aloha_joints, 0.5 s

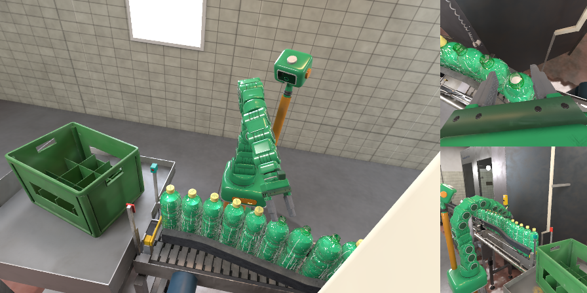R joints -7 -3 8 30 19 6 138, 605 127 325, 72 39 -57, 48 -88 0, 61. Camera 1137 -85 975, -80 -6 -60, -15 98 10
[-0.125, -0.053, 0.133, 0.524, 0.339, 0.110, 2.413, 0.65]

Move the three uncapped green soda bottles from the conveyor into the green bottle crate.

[-0.135, -0.046, 0.146, 0.530, 0.337, 0.092, 2.399, 0.22]
